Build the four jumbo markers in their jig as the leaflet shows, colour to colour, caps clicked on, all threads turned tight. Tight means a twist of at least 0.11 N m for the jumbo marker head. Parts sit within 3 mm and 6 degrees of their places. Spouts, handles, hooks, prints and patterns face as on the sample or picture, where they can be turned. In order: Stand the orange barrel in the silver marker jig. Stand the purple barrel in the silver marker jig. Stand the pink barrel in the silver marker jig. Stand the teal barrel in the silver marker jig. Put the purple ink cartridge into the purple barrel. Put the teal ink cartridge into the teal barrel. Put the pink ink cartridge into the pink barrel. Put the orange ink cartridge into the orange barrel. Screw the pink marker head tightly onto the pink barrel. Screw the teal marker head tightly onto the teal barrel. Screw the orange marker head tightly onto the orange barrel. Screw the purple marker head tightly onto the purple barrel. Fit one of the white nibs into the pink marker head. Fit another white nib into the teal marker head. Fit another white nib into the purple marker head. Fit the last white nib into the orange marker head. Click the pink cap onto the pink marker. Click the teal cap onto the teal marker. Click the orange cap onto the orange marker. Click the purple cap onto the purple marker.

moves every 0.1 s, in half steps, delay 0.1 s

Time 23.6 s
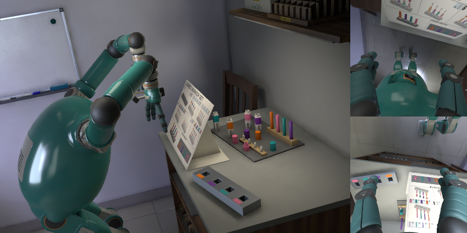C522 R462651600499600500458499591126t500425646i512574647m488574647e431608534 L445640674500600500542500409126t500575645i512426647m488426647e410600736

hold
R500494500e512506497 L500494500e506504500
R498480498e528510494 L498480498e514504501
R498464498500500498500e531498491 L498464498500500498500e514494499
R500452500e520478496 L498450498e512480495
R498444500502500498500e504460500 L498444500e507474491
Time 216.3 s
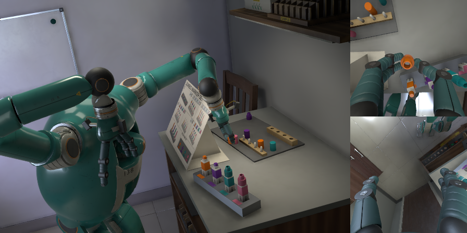C522 R446628478500600501537499593126t500425646i512574647m488574647e375582456 L528673593528596507518502402021t500518645i512481646m488481646e510609664

L403492468500492502500
L412496472502492500500t500494498i500506499m500504499e519488443
L427504478502492500500t500495498i500505498
L449510482t500496499i500504499m500503499
L471516492500496502500t500497499i500503499m500502499
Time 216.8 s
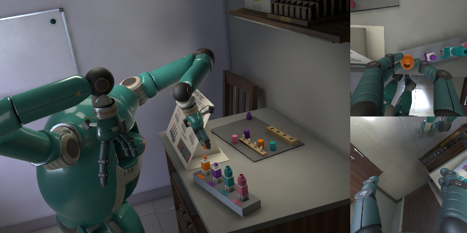C522 R446628478500600501537499593126t500425646i512574647m488574647e375581456 L505672586528596509525502403021t500519645i512481646m488481646e515607650

L488514497
L498512500
hold
L500504500t500496499
L500502500i500504499
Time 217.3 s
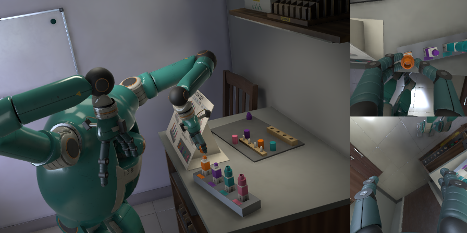C522 R446628478500600501537499593126t500425646i512574647m488574647e375582456 L503675585527596509526502404021t500519645i512481646m488481646e516609647

hold
hold
L502510498500500502500
L502520498497500505500
L502524500
L502520500498500502500
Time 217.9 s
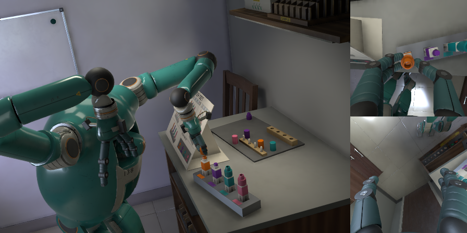C522 R446628478500600501537499593126t500425646i512574647m488574647e375582456 L503677585525596509526502404021t500519645i512481646m488481646e516610648

L500520500i500503499
L498520500m500501500
L500518500
L500512500t500497499
L500506500
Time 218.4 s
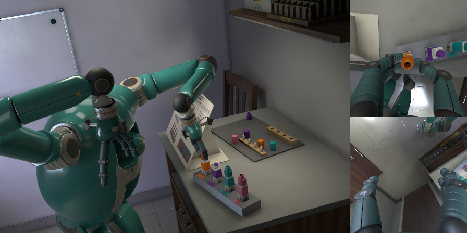C522 R446628478500600501537499593126t500425646i512574647m488574647e375582456 L503682585524597508526501403021t500519645i512481646m488480646e517614648

hold
Lt500496498m500503499
Lt500495498i500505499m500504499
Li500504499m500503499
Lt500499500i500501500m500501500
L502500500499500504500t500501500i500499500m500499500
L502498500497500516500t500503500i500498500m500497500
L504498501492500529500t500504500i500496500m500496500
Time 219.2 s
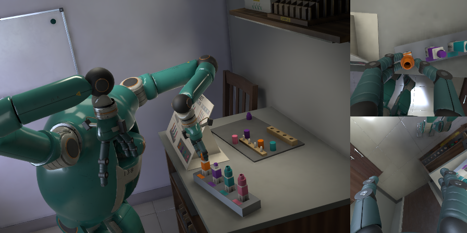C522 R446628478500600501537499593126t500425646i512574647m488574647e375582456 L503683585524597507526501403022t500519645i512481646m488480646e517614648

L504496501489500532500t500504500i500495500m500495500
L504496501490500526500t500506500i500494500m500495500
L502498500495500515500
Lt500504500
hold
